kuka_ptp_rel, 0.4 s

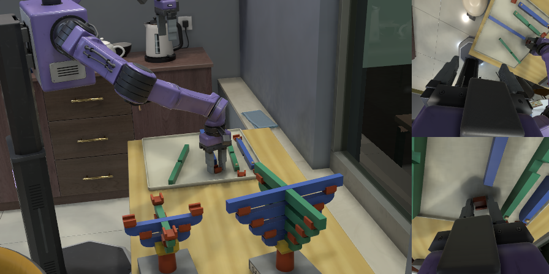R joints 47 71 103 97 -86 -75 -49, 438 -395 22, 0 1 -100, 99 14 0, 35. L joints 131 7 71 90 102 97 -138, 421 -54 402, 0 0 -100, 0 -100 0, 94. Torso joints 805. Base. Camera -190 -1789 772, 36 85 -39, 91 -41 -4

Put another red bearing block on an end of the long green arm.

R: PTP_REL {A1 -0.02, A2 0.10, A3 -0.07, A4 0.15, A5 -0.05, A6 0.10, A7 0.01}
R: GRIP(0.0)
